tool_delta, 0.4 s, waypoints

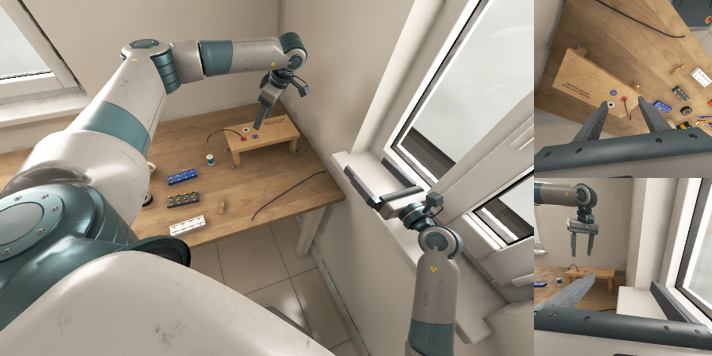R 302 491 430, -34 7 94, 94 8 33, 128. L -20 484 649, -32 94 16, -43 1 -90, 70. Camera 1490, 0 79 62, 100 0 0

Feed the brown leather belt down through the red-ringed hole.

R500500500500500500500 L501501497500502500500
